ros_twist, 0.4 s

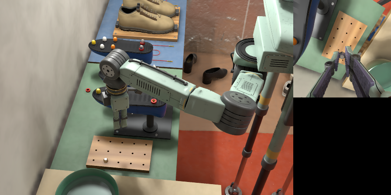R 657 211 944, 0 0 -100, -44 90 0, 13. Base. Camera 467 1027 1869, 9 -71 -70, -99 -12 0

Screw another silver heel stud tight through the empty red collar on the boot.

twist: {linear: {x: -0.085, y: -0.099, z: 0.124}, angular: {x: 0.01, y: 0.00, z: 0.69}}
gripper: {position: 0.000}
cmd_vel: {linear: {x: 0.000, y: 0.000}, angular: {z: 0.000}}
